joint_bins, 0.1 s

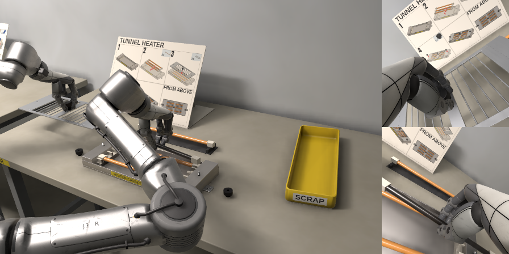R joints 63 65 -38 122 61 -100 70, 636 -275 92, 0 0 -100, 99 -17 0, 6, tips 17 39 134, 26 61 135, 7 61 135, -11 46 60. L joints 122 59 -115 108 83 -47 76, 710 148 108, 0 -4 -100, -100 6 0, 11, tips 16 -37 133, 26 -63 135, 6 -66 135, -11 -42 62. Torso joints 524. Base. Camera -92 -833 605, 76 46 -46, 49 -87 -6

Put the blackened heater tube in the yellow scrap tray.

125 134 130 124 127 126 131 0 128 128 128 128 128 128 128 128 128 128 128 128 128 128 128 128 128 128 128 0 128 128 128 128 128 128 128 128 128 128 128 128 128 128 128 128
